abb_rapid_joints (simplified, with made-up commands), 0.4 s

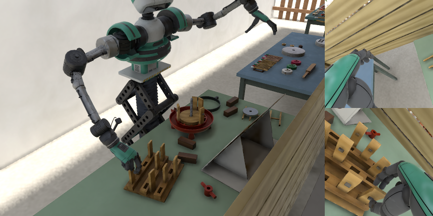R joints 81 93 -111 78 140 -30 -64, 393 -582 870, 3 1 -100, 96 26 3, 30, tips 15 24 124, 24 69 126, 6 69 125, -10 40 66, -21 39 59. L joints 55 75 -21 101 64 -92 32, 485 457 1193, -1 0 -100, -94 -34 1, 96, tips 15 32 111, 21 -125 111, 4 -125 113, -12 -126 108, -30 -122 88. Torso joints 325. Base. Camera 1065 -1177 1695, -54 66 -52, 78 62 -3
T_ROB_R: MoveAbsJ [80.7,93.3,-111.3,78.4,140.3,-30.3,-64.4], v10, fine, tool0;
T_ROB_R: g_MoveTo 30.1;
T_ROB_R: Set_thumb [14.8,24.2,123.9];
T_ROB_R: Set_index [23.7,69.5,125.6];
T_ROB_R: Set_middle [6.1,69.3,125.5];
T_ROB_R: Set_ring [-9.9,39.9,66.1];
T_ROB_R: Set_little [-21.0,39.1,59.2];
T_ROB_L: MoveAbsJ [54.5,74.5,-21.0,100.9,63.5,-92.5,32.2], v10, fine, tool0;
T_ROB_L: g_MoveTo 96.0;
T_ROB_L: Set_thumb [15.0,32.0,111.3];
T_ROB_L: Set_index [21.0,-125.0,111.2];
T_ROB_L: Set_middle [3.7,-125.4,112.5];
T_ROB_L: Set_ring [-12.4,-125.9,108.5];
T_ROB_L: Set_little [-29.8,-121.7,87.6];
Set_torso [324.7];
Set_base [0.0,0.0,0.0];

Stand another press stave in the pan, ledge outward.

T_ROB_R: g_MoveTo 14.4;
T_ROB_R: Set_thumb [14.9,32.0,124.7];
T_ROB_R: Set_index [23.7,59.3,125.7];
T_ROB_R: Set_middle [6.0,60.9,125.5];
T_ROB_R: Set_ring [-10.0,39.8,66.0];
T_ROB_R: Set_little [-21.4,39.2,58.5];
T_ROB_L: Set_thumb [15.1,31.9,111.5];
T_ROB_L: Set_index [20.9,-124.7,111.7];
T_ROB_L: Set_middle [3.8,-125.2,111.8];
T_ROB_L: Set_ring [-12.5,-126.5,108.6];
T_ROB_L: Set_little [-29.8,-121.8,87.6];
Set_base [0.0,0.1,0.0];
